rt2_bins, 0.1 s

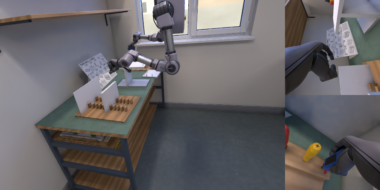R 565 -589 984, 5 -6 -100, 99 -14 5, 33, tips 1 20 123, 22 65 125, 5 71 126, -13 75 122, -31 63 109. L 479 246 1026, 80 20 -57, -38 90 -21, 6, tips 16 -31 108, 22 -62 110, 5 -43 74, -11 -40 66, -27 -38 59. Base. Camera -113 1313 1417, 27 -84 -47, -96 -25 -11

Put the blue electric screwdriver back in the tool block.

0 128 128 128 128 128 128 202 123 113 130 129 135 131 128 133 130 128 131 129 128 128 128 128 128 128 128 128 128 237 128 128 128 128 128 128 128 128 128 128 128 128 128 128 128 128 128 128
